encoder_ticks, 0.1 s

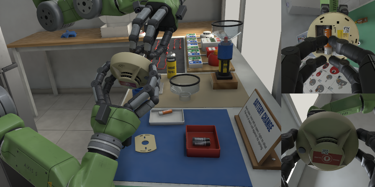R joints 14 24 -2 58 -105 133 -53, 538 -100 282, 4 82 57, -100 6 -2, 83, tips 20 -51 147, 18 49 146, -18 49 147, -18 -52 147. L joints -6 19 72 17 109 -135 -24, 553 -63 322, -21 -80 -56, 4 57 -82, 0, tips 18 7 147, 18 -8 147, -18 -10 147, -18 9 147. Torso joints 745. Base. Camera 747 -548 465, -36 83 -43, 93 36 -9
2204,2317,2028,2705,848,3558,1448,83,20,-51,147,18,49,146,-18,49,147,-18,-52,147,1975,2266,2863,2238,3288,511,1779,0,18,7,147,18,-8,147,-18,-10,147,-18,9,147,745,0,0,2048

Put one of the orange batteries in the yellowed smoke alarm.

2204,2317,2028,2706,848,3558,1448,69,20,-14,141,15,-2,132,-21,-1,133,-21,5,133,1969,2256,2865,2248,3278,521,1776,0,18,4,147,18,-5,147,-18,-5,147,-18,5,147,745,0,0,2048
